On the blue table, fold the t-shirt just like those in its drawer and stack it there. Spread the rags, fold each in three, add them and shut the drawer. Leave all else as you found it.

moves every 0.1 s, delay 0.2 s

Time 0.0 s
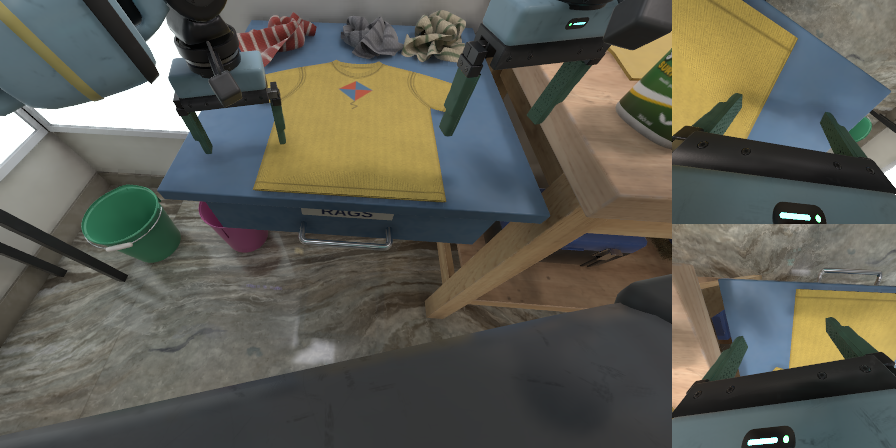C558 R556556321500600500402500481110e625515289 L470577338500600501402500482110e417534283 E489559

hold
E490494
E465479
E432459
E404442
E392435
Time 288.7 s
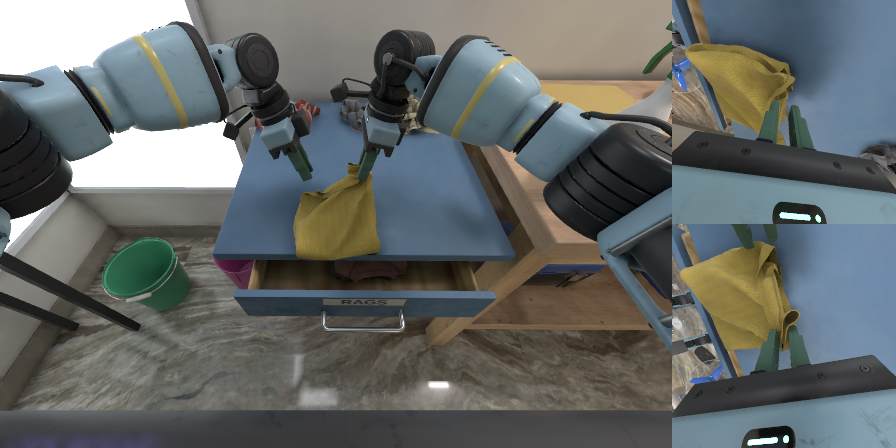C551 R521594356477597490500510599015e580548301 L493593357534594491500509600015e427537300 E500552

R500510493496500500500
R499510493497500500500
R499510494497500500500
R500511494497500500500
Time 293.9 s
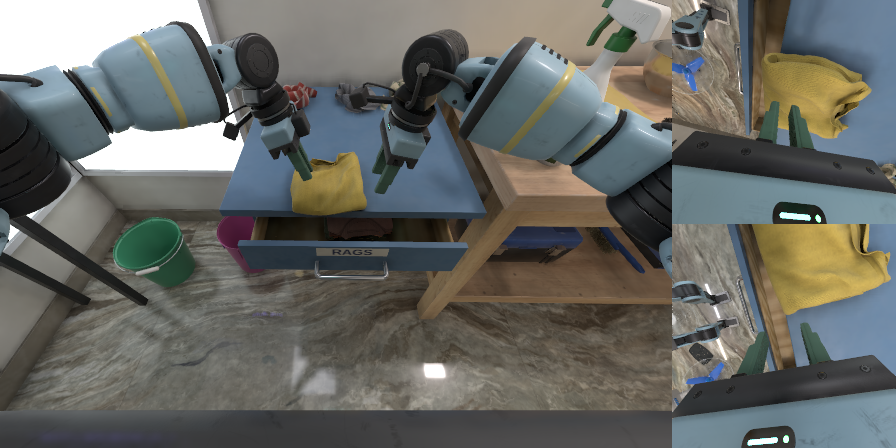C551 R528591348478597500500500600046e598549297 L493593356534594492500509600015e426537300 E500552

R517498490509500500500 L508501468508500506504
R518498491509500500500 L508503467508500506500e487482494
R517498492508500500505 L508503469508500506505
R515499494509500500500 L507503471508500506500
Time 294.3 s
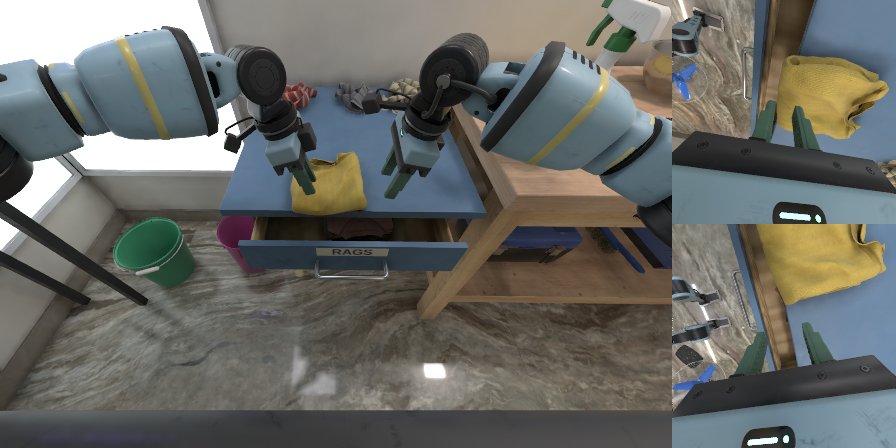C551 R533590345478597509500490600050e606549294 L495593346528596500500500600025e420533298 E500552

R515500495509501500500 L507503472508500506500
R514500497508500500500 L507506474507500506500
R513500498507500500500 L507509476506499506500
R512501499507500500500 L508514478506499506500
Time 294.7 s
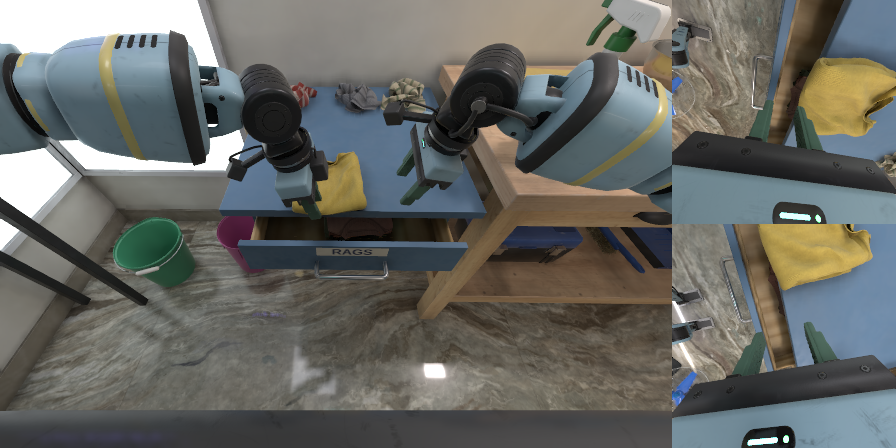C551 R541590342478595524501476597055e618550287 L499595332518597514500486599030e419525297 E500552

R512501499507500500503 L510520479506499505500e519495504
R511501499508500500500 L511525480506499505500
R511502499508500500500 L511528481506499505500
R510502501507500500500 L512532483506499505500
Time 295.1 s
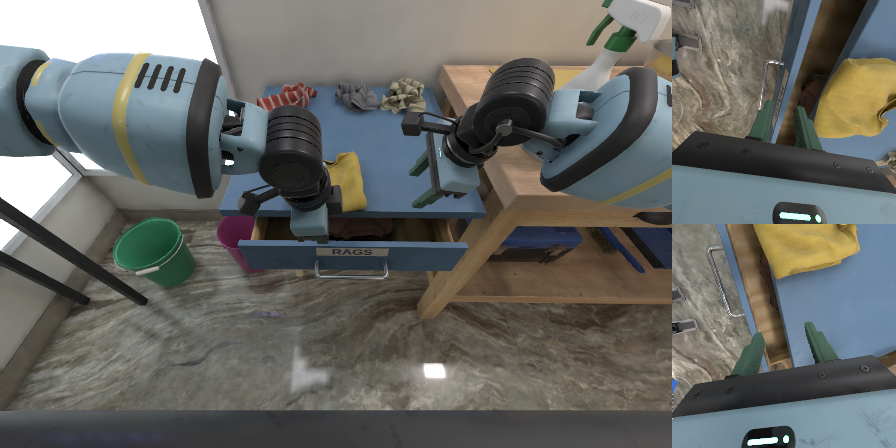C551 R546590341478592532501467594058e622551283 L502600324511597522500478598030e424523298 E500552

R509502502507500500500 L511534485506499505500
R507502501506500500500 L509528489505499504500
R505502501504500500500 L507519493504499503500
L503510497
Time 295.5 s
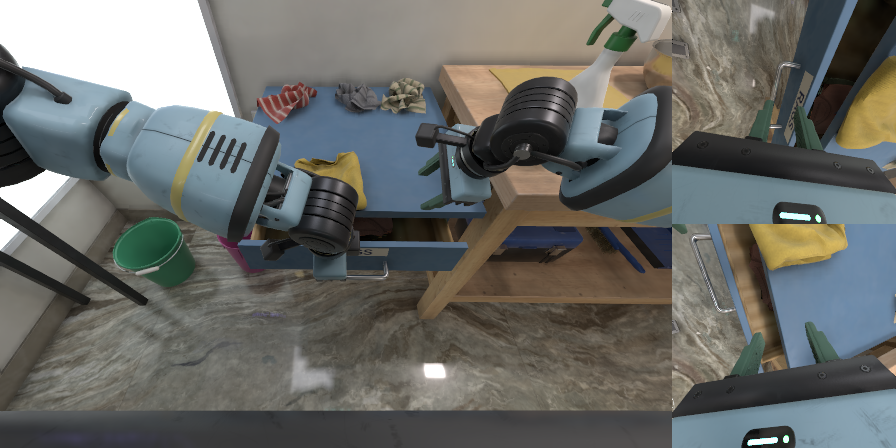C551 R550590341478588543501456590058e627552278 L507613317503595531501469595030e436528300 E500552

hold
hold
hold
L500504502
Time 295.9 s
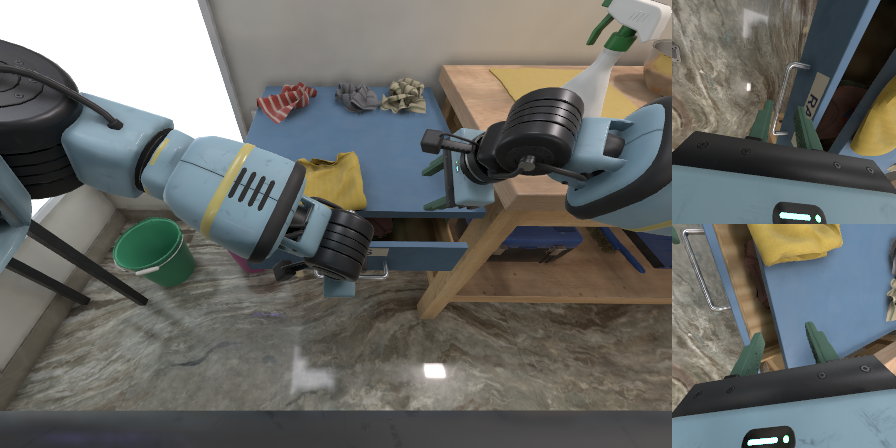C551 R551591342478586546501453588058e629552277 L508619315500594535500465594030e441531301 E500552

L500509504
L500515505e504508501
L500518506e505509501
L500519507
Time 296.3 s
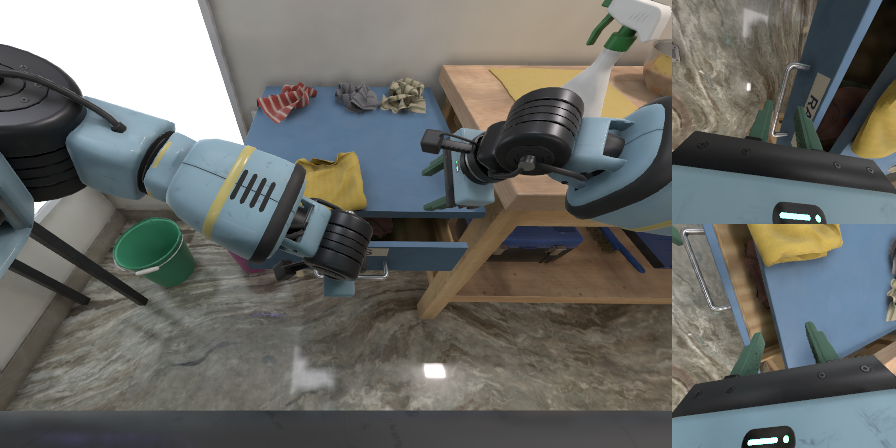C551 R551591342478586546501453588058e629552277 L508621316501594534501466594030e441532302 E500552

L500519507
L500520506
L501519507
L500519507
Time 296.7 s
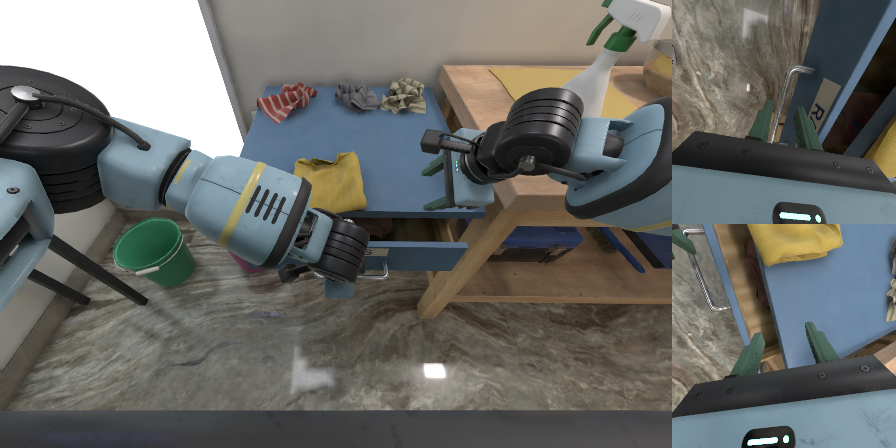C551 R551591342478586546500453588058e629552277 L508630319500594534501466594030e443539302 E500552

L500518507
L500515505
L500510503
L500505502
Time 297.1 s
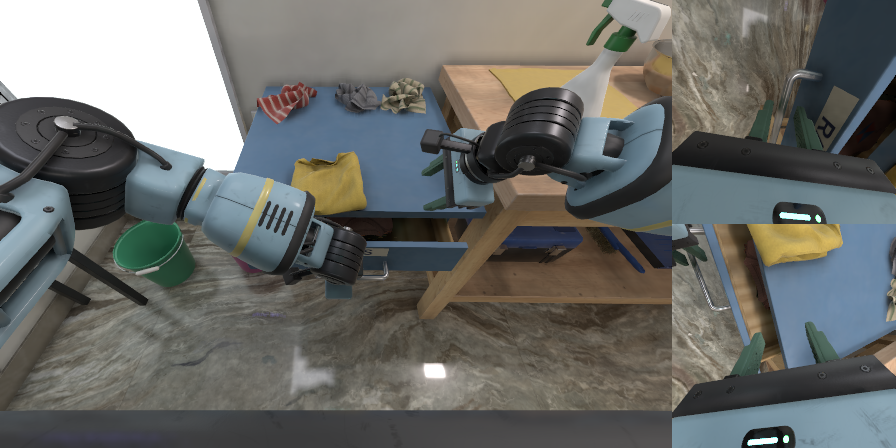C551 R551591342478586546500453588058e629552277 L508637321500594534501466594030e444543302 E500552

hold
hold
hold
L500500500500500500470
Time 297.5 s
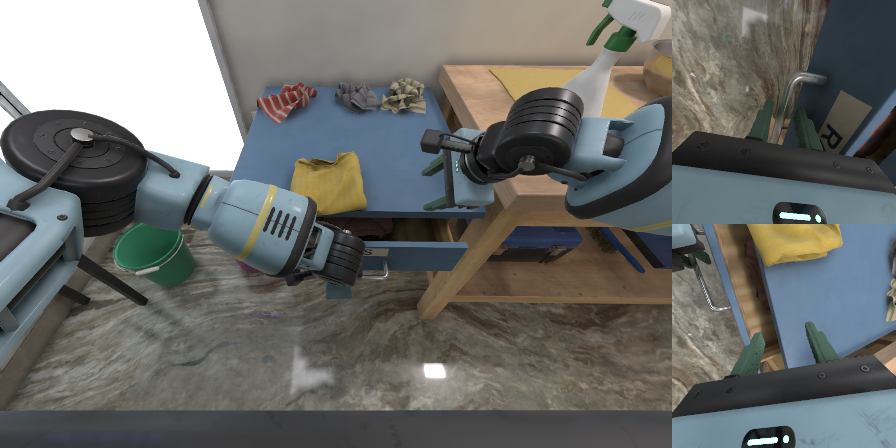C551 R551591342478586546500453588058e629552277 L509640322501594534501466594030e444546302 E500552

hold
hold
hold
hold
hold
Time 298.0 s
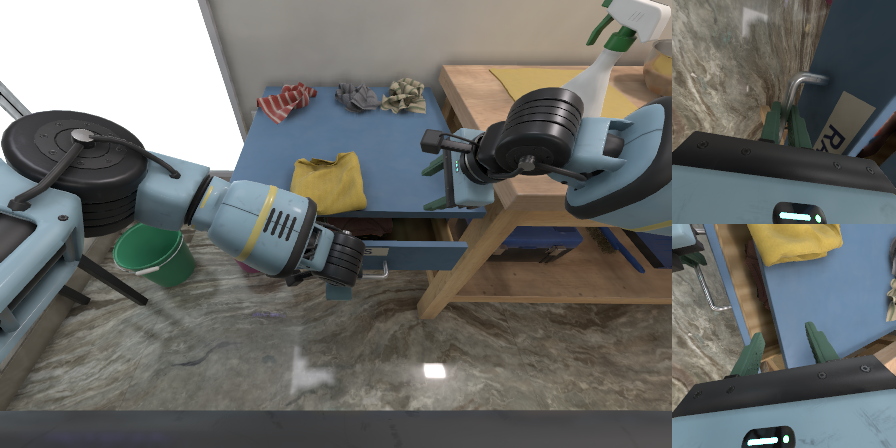C551 R551591342478586546501453588058e629552277 L509640322501594534501466594011e444546302 E500552

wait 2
L500499498
L500499493
L500499485
L500499477
L500499473
L500499473
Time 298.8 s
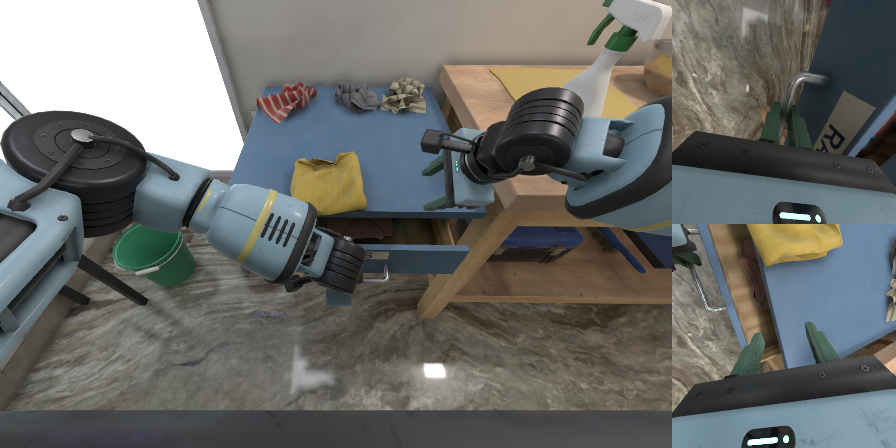C551 R551591342478586546501453588058e629552277 L508640317501594535501465594012e444546302 E500552

L500500474
L500500474
L500500474
L500500474
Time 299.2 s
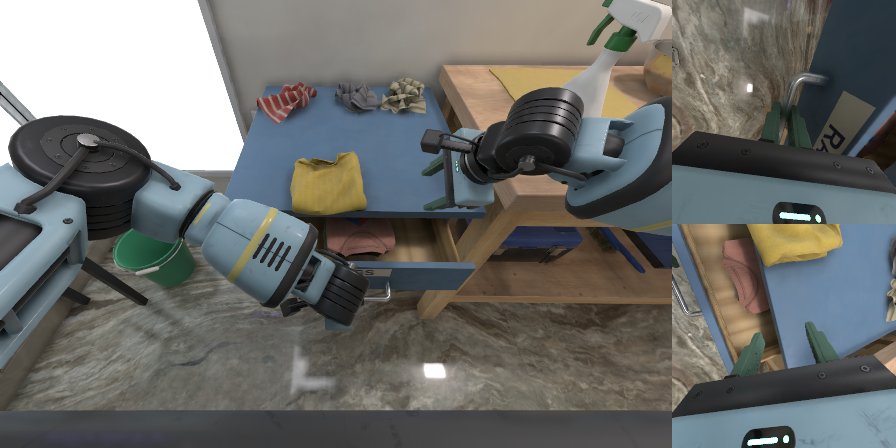C551 R551591342478586546501453588058e629552277 L508640306501594535501465594012e445547302 E500552

L500500475
L500500474
L500500475
L501500475
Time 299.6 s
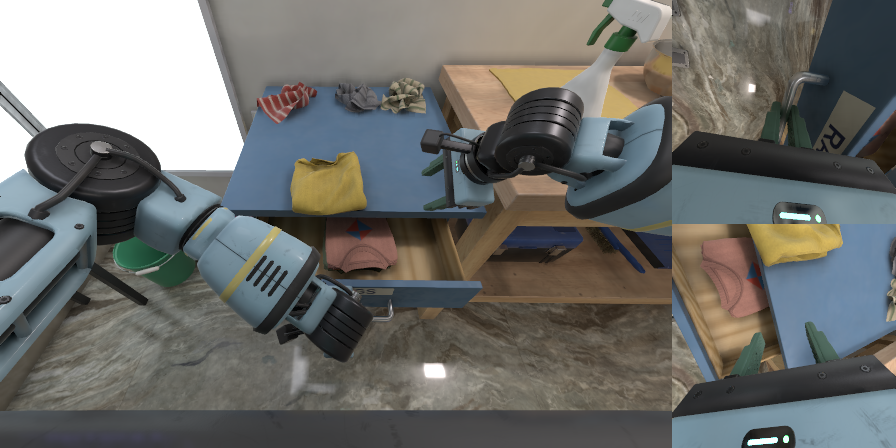C551 R551591342478586546501453588058e629552277 L508640296501594535501465594011e447550302 E500552

L501500478
L501500482
L501500489
hold
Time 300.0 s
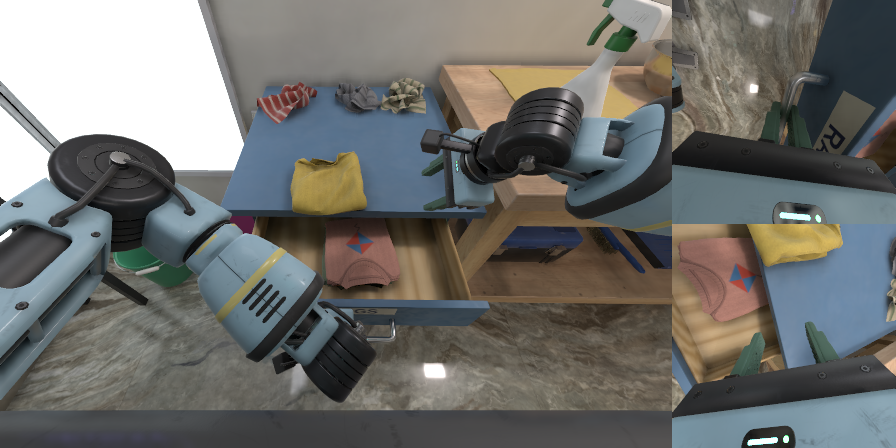C551 R551591342478586546500453588058e629552277 L508640287501594535501465594011e449552301 E500552

hold
hold
L501500499
L501500496
L501500494
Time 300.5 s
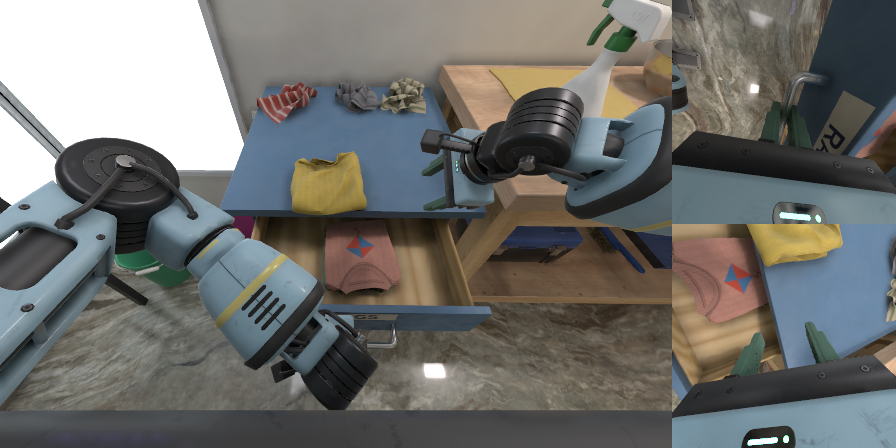C551 R551591342478586546500453588058e629552277 L508640286501594535501465594011e449553301 E500552

L501500493
L501500494
L501500493
L501500493
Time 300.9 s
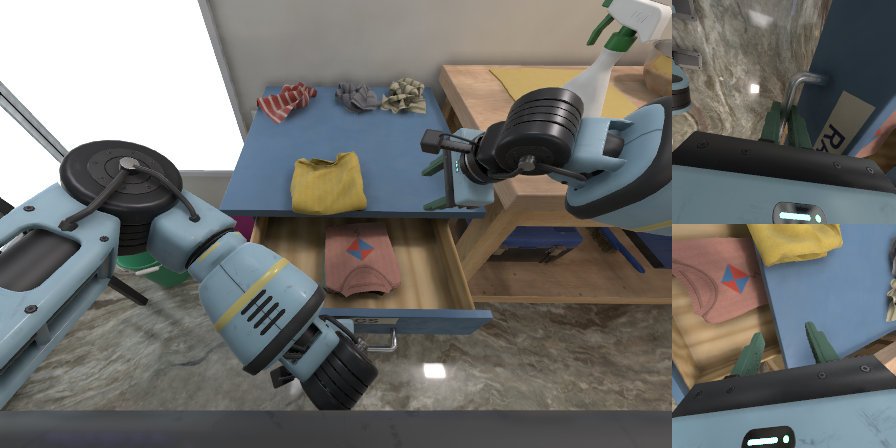C551 R551591342478586546500453588058e629552277 L508640284501594535501465594011e450553301 E500552

L501500493
L501500494
L501500494
L501500493
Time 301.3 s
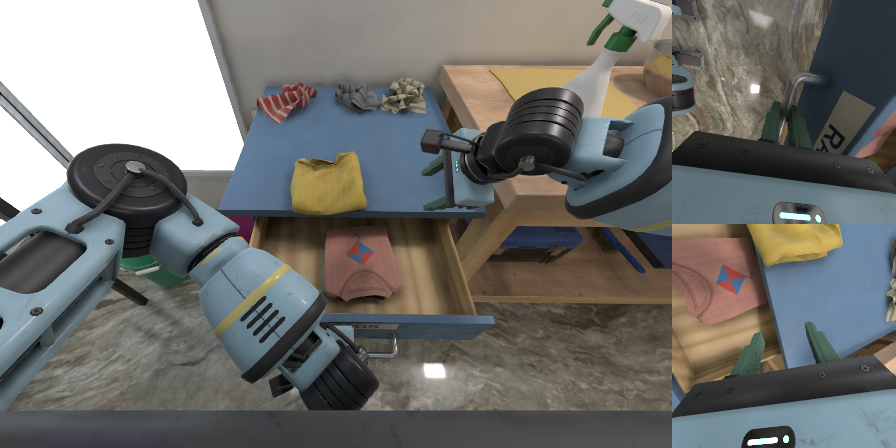C551 R551591342478586546500453588058e629552277 L508640281501594535501465594011e451554301 E500552

L501500493
L501500493
L501500494
L501500494
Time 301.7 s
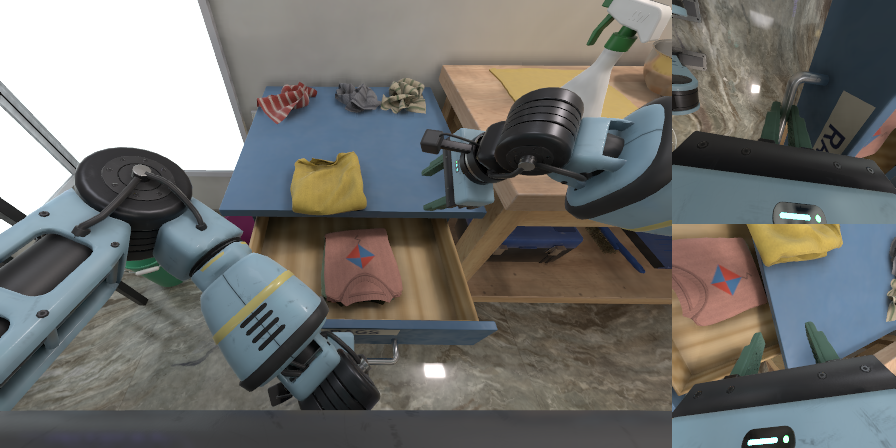C551 R551591342478586546500453588058e629552277 L508640279501594535501465594011e452555301 E500552

L501500494
L501500493
L501500493
L501500493
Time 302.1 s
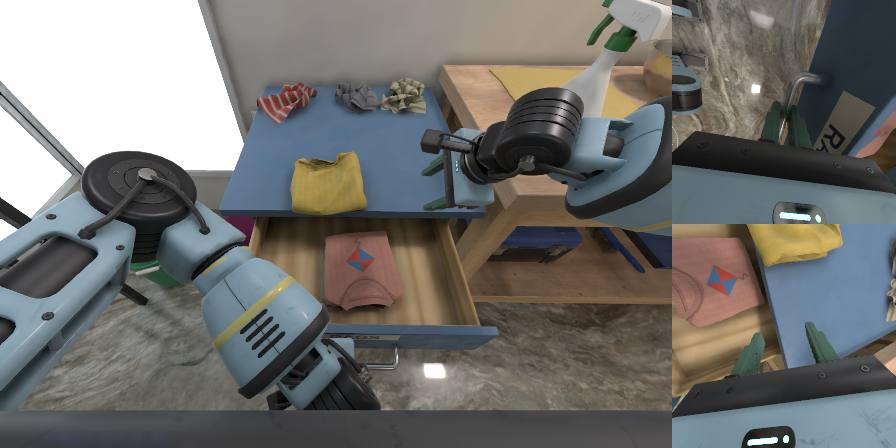C551 R551591342478586546500453588058e629552277 L508640276501594535501465594011e453556300 E500552

L501500493
L501500493
L501500493
L501500494
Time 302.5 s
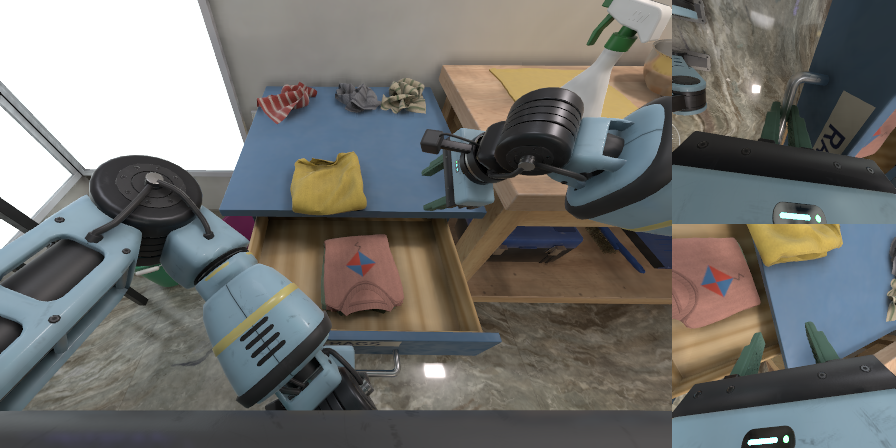C551 R551591342478586546500453588058e629552277 L508640273501594535501465594011e454557300 E500552

L501500494
L501500493
L501500493
L501500493
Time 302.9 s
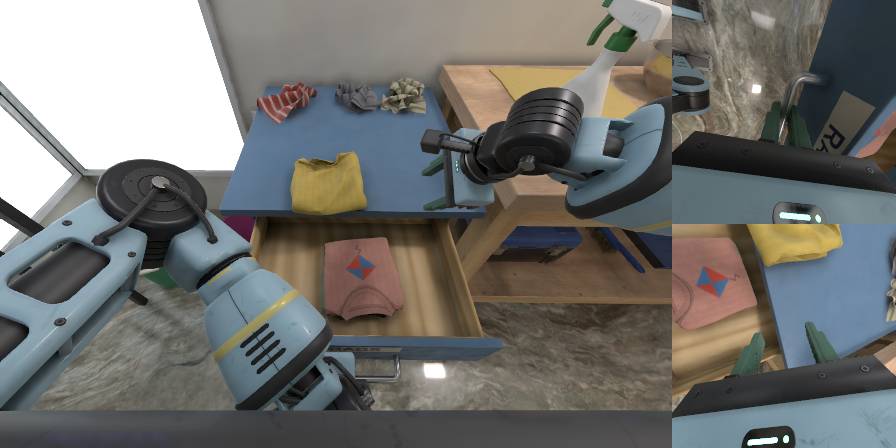C551 R551591342478586546500453588058e629552277 L508640271501594535501465594011e455558300 E500552

L501500493499500500500
L501500493
L501499494
L501499494
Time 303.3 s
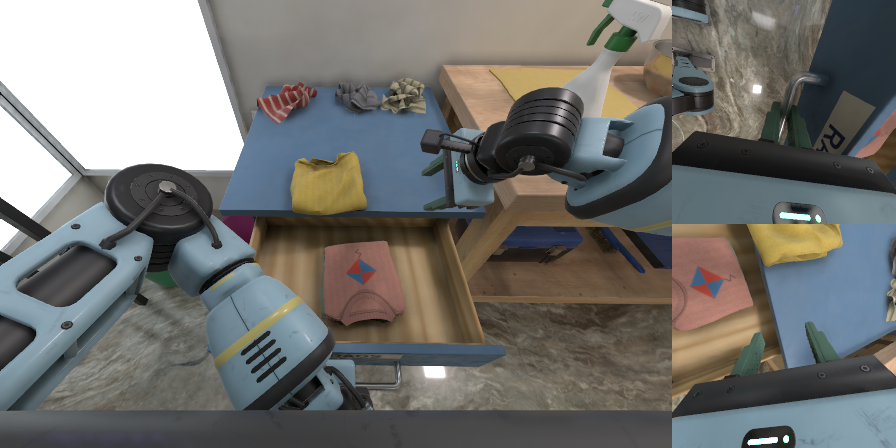C551 R551591342478586546500453588058e629552277 L508640268500594534501465594011e457560299 E500552

L501499494
L501499492
L500500499500500500500
hold
